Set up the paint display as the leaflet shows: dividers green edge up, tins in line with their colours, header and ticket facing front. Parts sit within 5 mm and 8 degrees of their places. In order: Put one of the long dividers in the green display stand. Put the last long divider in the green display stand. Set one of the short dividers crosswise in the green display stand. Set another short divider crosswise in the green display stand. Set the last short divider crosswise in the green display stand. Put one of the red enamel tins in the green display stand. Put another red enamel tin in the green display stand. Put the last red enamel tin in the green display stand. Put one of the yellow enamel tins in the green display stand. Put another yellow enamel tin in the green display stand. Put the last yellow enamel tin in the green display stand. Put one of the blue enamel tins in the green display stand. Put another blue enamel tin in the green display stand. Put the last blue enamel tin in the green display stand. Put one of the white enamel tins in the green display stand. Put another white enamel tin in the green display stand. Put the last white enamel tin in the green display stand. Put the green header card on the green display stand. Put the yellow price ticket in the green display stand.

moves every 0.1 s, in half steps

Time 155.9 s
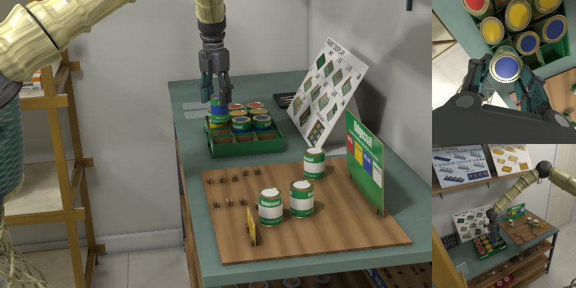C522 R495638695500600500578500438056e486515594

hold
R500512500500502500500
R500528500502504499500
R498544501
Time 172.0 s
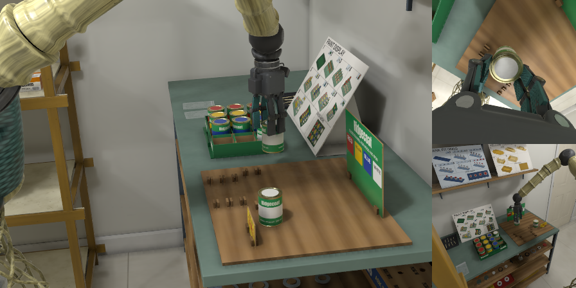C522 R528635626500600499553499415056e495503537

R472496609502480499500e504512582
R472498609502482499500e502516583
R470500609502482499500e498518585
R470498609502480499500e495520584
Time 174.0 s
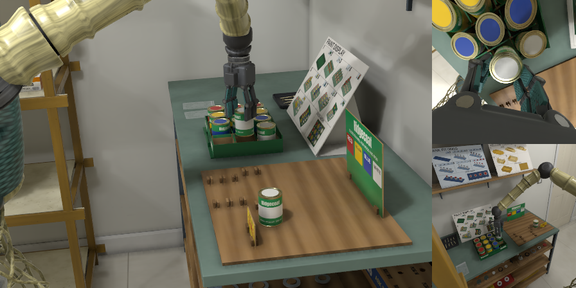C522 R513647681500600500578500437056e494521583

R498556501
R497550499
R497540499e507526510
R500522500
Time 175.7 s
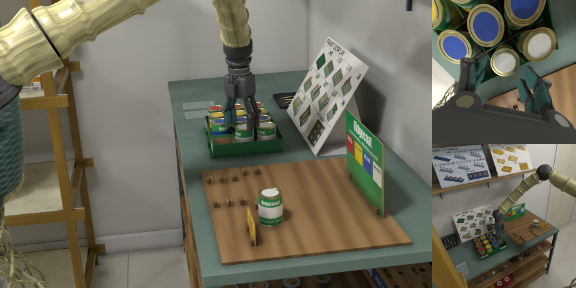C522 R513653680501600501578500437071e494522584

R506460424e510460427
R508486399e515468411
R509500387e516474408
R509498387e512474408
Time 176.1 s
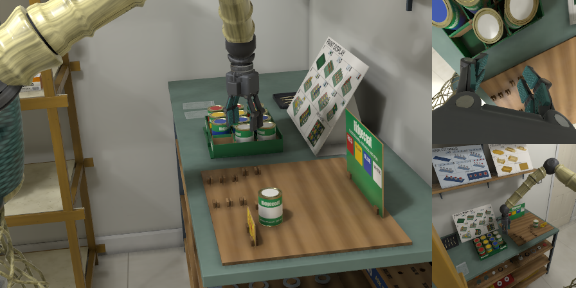C522 R515646659501600501578500437071e497514566

R507498388
R507500388
R510500389e503484408
R509500387
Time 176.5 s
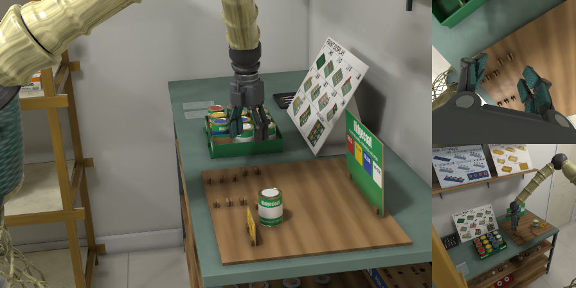C522 R517646635501600501578500437071e498509547

R509500387
R509498387e495492401
R507498388
R507498388
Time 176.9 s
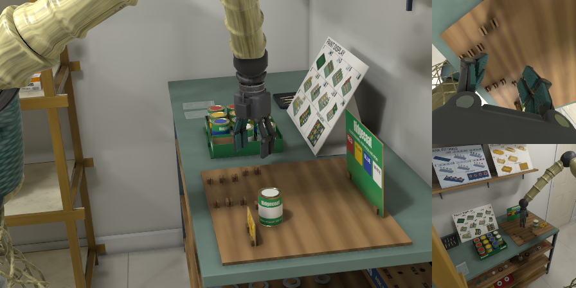C522 R519646614501600501578500437071e497507525

R509500387e484500397
R510500389498500501500
R510500389
R508498395e474508402
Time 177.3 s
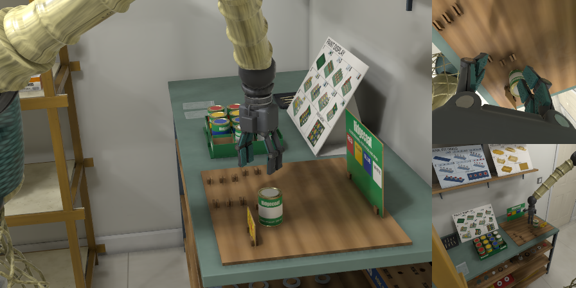C522 R521647587501600501578500438071e493507502

R507498408
R506500420
R505502440498500501500
R504504461
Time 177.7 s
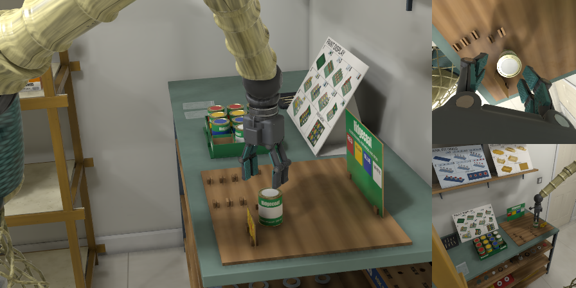C522 R523647570500600501578501438071e488510486

R502504481e497506484
hold
R500500500
hold
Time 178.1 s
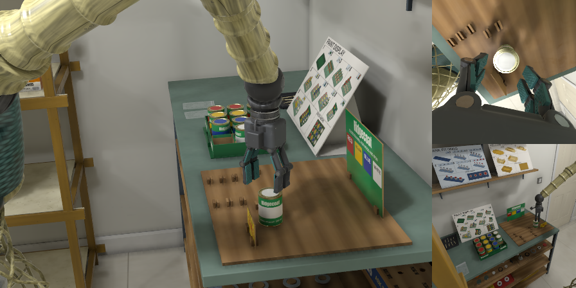C522 R523647567500600501578500438071e487510484

R500502500
R500520500
R500542500
R500548500e520520519
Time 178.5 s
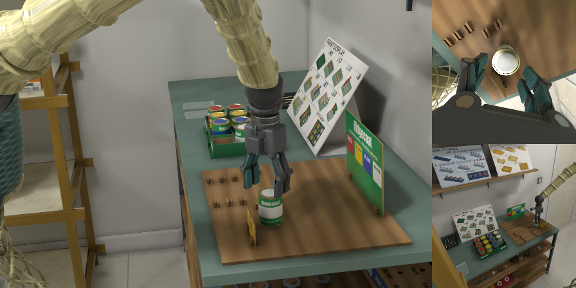C522 R523652567500600501578500437071e489512486

R500542500e518520516
R499524498e511510508
Re504502503
hold
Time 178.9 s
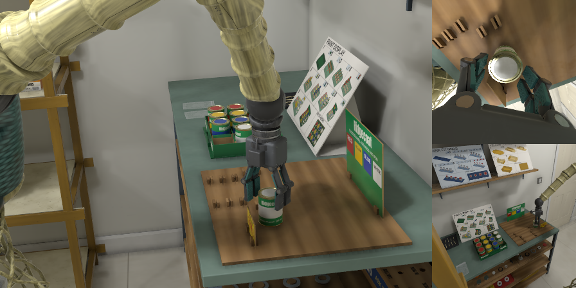C522 R524658566500600501578500437071e492515488

hold
R498500501499500498472
hold
R498498501
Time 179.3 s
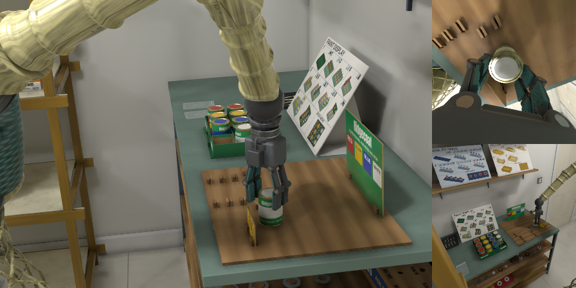C522 R523658567501600500578500438060e492514489

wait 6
R498496501
hold
hold
hold
R500478500
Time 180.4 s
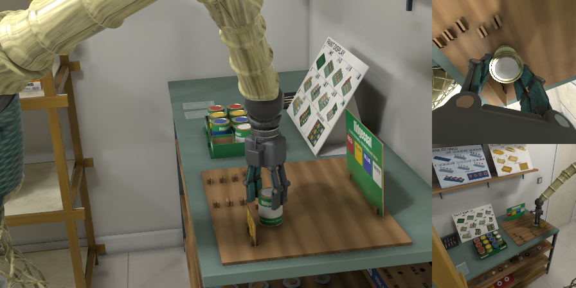C522 R523658567501600500578500437056e492514489

R501454502e480486476
R498428505e471478467
R494412512e467466478
R488414541e478460506
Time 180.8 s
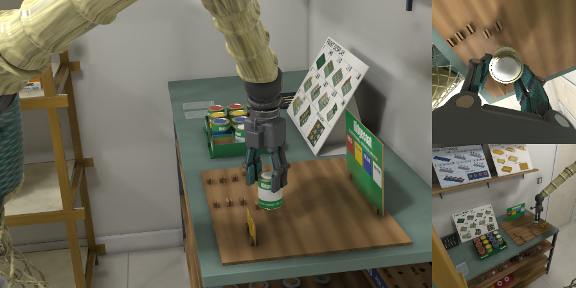C522 R523644567501600500578500438056e486509484

R481432573
R479458596
R476480604e520476590
R473492608e525486594
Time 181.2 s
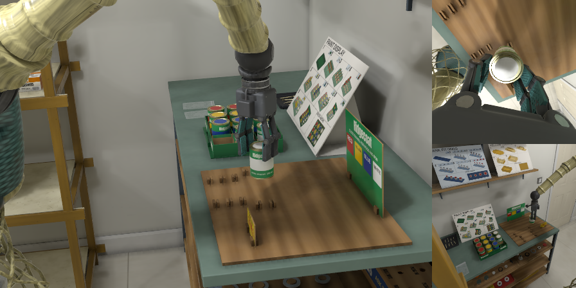C522 R519635586501600499578499438056e487501498

R473496608e522490598
R474498609e519492602
R475498611e515494601
R474498609e511496599
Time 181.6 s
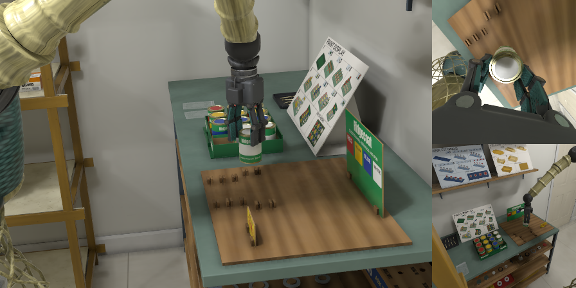C522 R513634608500600499578499438056e491499520

R474498609e509500598
R475498607e506502597
R476498609e501504597
R474498609e499508596
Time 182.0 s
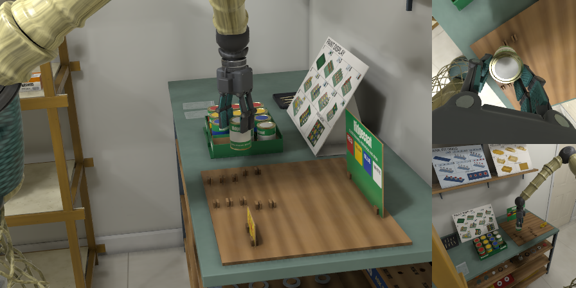C522 R508634631500600500578499437056e492499541

R474498609e496510595
R476498609e494512591
R475500607e492516590
R474500605e489518589
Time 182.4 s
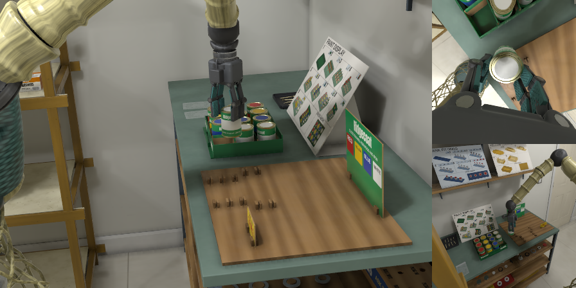C522 R502635655500600500578500438056e491502562

R477500601e486518584
R478502590e488520574
R482506575e491520560
R487510552e493518545
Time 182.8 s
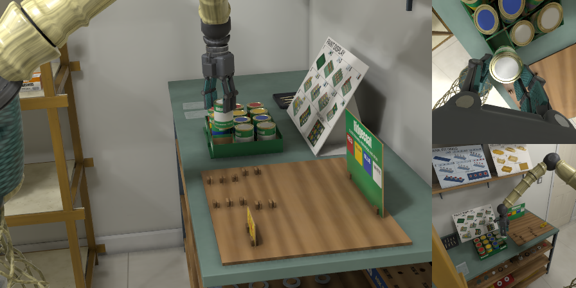C522 R497635674500600500578500438056e488506578

R491512533e497516530
R497506517
hold
hold
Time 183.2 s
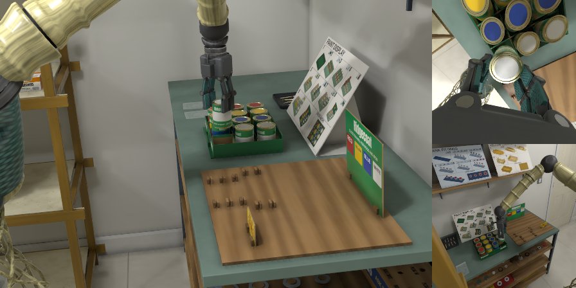C522 R496637679500600500578500438056e488508582

R499498498
hold
hold
R500500500
R499500498
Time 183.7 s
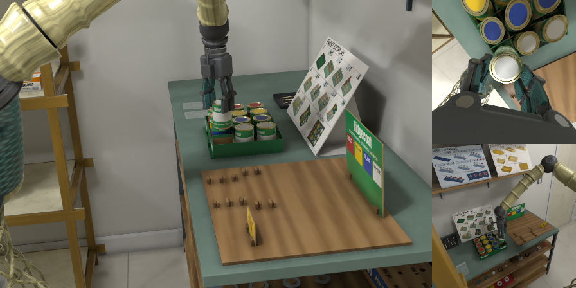C522 R496638679500600500578500438056e488508582

hold
hold
hold
R501514502500502500500
R501532502
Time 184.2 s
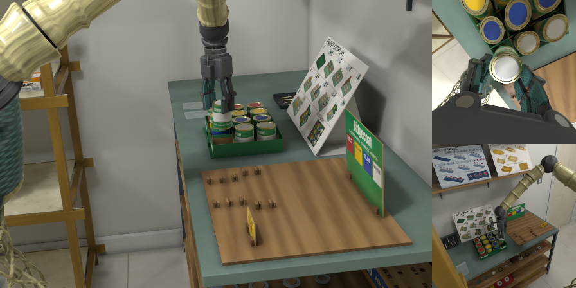C522 R496639679500600500578500437056e488509583

R500546500
R500550500
R500554500501500497500e508530521
R498556501
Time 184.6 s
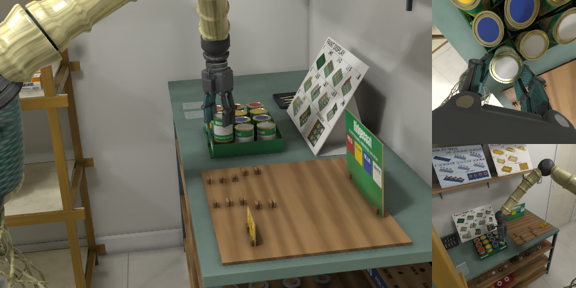C522 R497650679501600500578500437056e489515587

R498552501
R497542499
R499522498
hold
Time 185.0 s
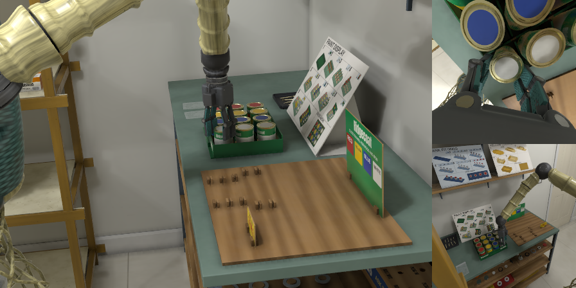C522 R496659679501600500578499437056e490519591

hold
hold
R498502501498500501515
hold
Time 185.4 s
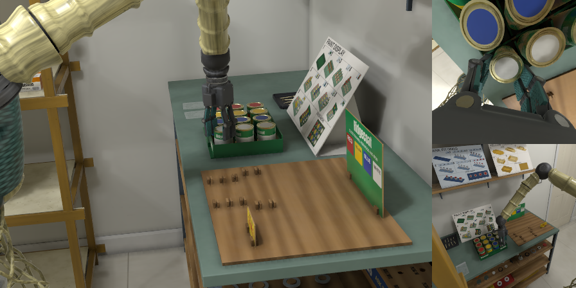C522 R496659679501600500577499437061e490519591

hold
hold
hold
hold
R500478500
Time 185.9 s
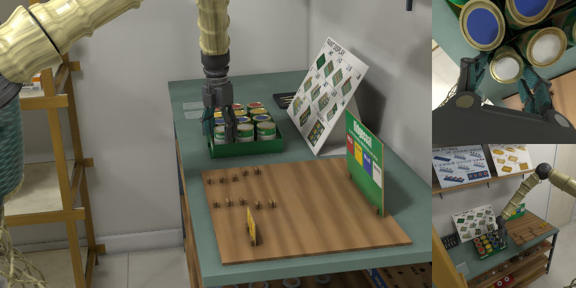C522 R496659679501600500578499437071e490520591

R502454499e498474477
R510430489502498499500e501464460
R518422474500494500500e503458445
R535428452500490500500e511462429
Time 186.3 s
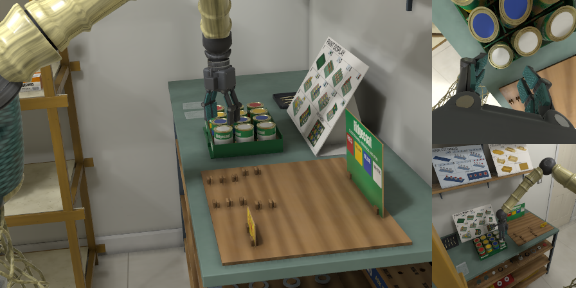C522 R498646676501600500579499438071e490512583

R550446432500486500500e519474414
R559464419498482501500e524486409
R563474413498480501500e524494409
R563480413497482499500e521498408
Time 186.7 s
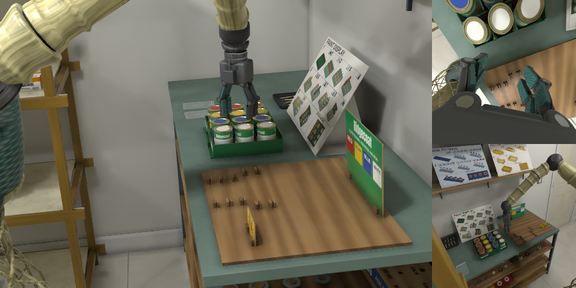C522 R512637658501600500587499450071e494508564

R562482415499482498500
R563482413499482498500
R564482415499482498500e514504412
R563482413497480499500e513510410
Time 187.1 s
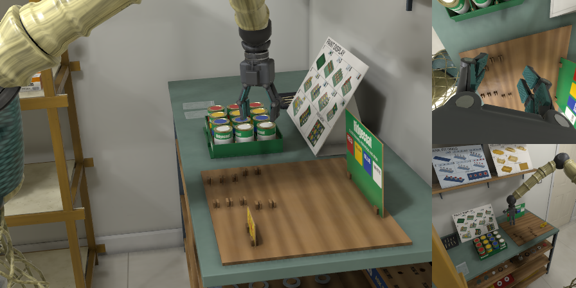C522 R526633639502600500593498463071e498509544

R564482415498480501500e510512413
R562482415500482500500e505512416
R564482415499482498500e503512417
R562480415499482498500e500514420
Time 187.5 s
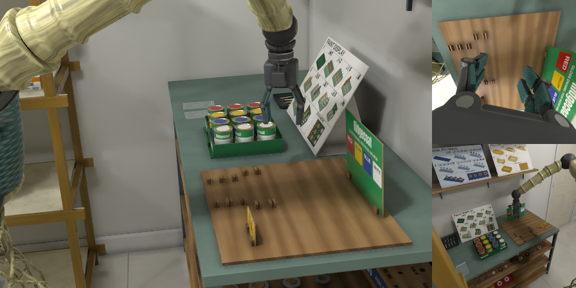C522 R540629620503600501597497476071e499512525

R563480413497482499500e499516423
R563484413497482499500e495518425
R564482415499482498500e494520427
R562482415499480498500e494522430
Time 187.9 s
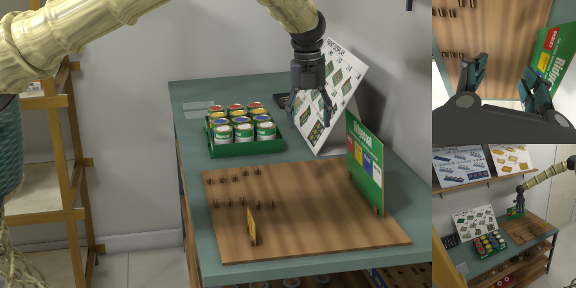C522 R554625602503600501599497490071e499516508

R560482416499480498500e492520435
R560482416499482498500e492520440
R558482422499484498500e492522446
R553484429499484498500
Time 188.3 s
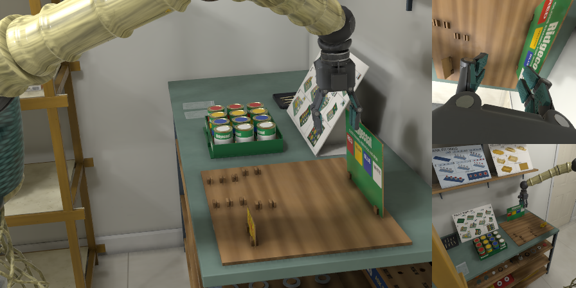C522 R567621584504600501600496504071e497521495

R545486441499486498500
R532488456497490499500
R521490470497494499500
R510494484
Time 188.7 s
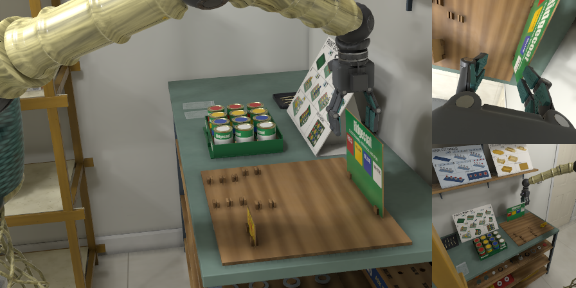C522 R574619575504600501599496511071e496523489

hold
R498500501500500500500
R499500503
hold
hold
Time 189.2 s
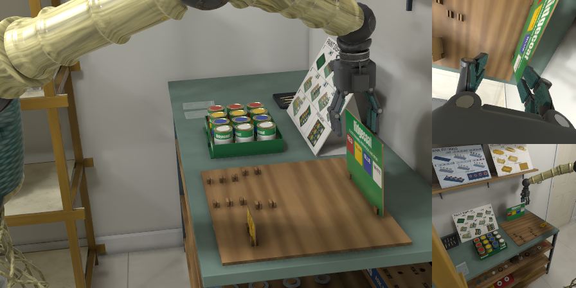C522 R574620575504600501599496511071e496523489

hold
R496498502
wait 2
R499498503
hold
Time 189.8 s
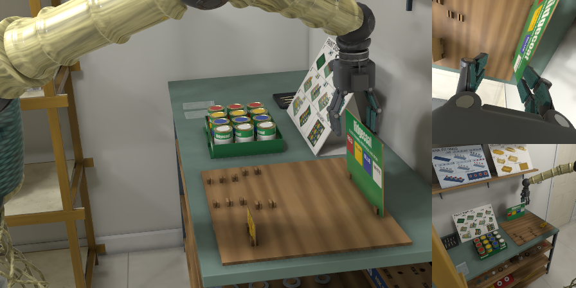C522 R574619575504600501599496511071e496523489

hold
R520504504
R541510507499500498500e517514527
R554516512
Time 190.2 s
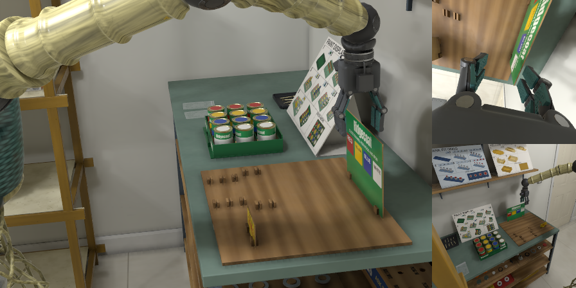C522 R578620576505600501599495511071e498524492

R552522511501498497500
R537538507
R520556504
R508566503499500498500
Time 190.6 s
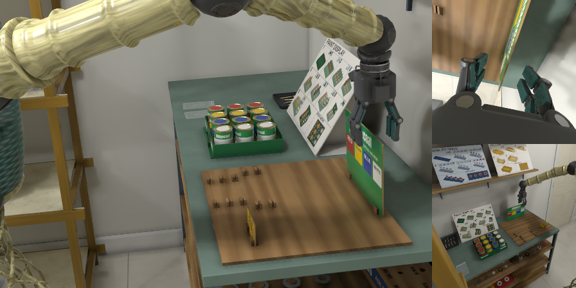C522 R587629577505600501599495511071e502529500

R505566502e512528512
R503556501e510528506
R500542500
R498520501
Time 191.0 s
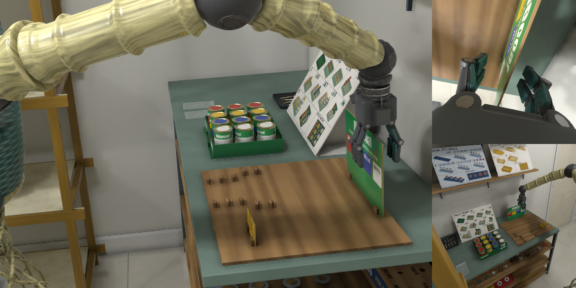C522 R588640578505600501599494511071e505534502

hold
hold
hold
R498498501500500500460
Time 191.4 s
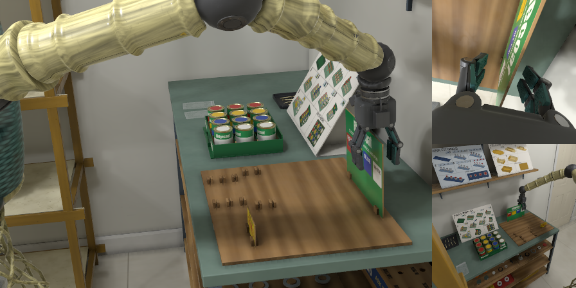C522 R588642578506600501599494511071e505534502

R499500503500500500460
R499498503500500500460
R498498501500500500460
R498498501500500500474
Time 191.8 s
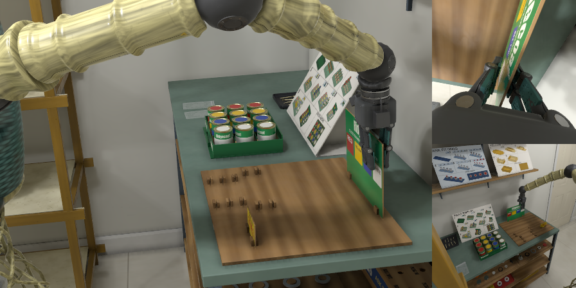C522 R588642578506600501599494511020e505534502

hold
hold
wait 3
R500482500
R500464500
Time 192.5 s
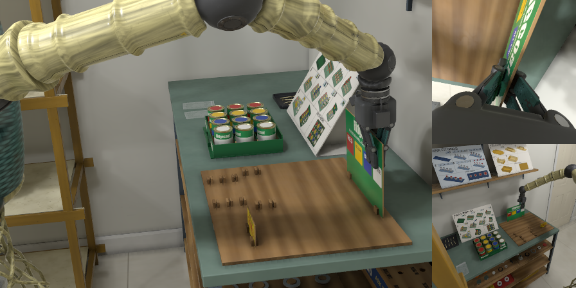C522 R588641578506600501599494511002e504534502

R498448501
R494442505
R487438528e492476502
R476446553e498476519
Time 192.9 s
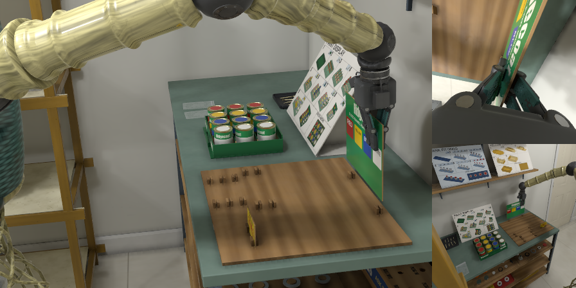C522 R587629580506600501599494511002e502529501

R468462577e502474541
R459478592e504474556
R457488600501502502500e508482563
R457492600e508486563
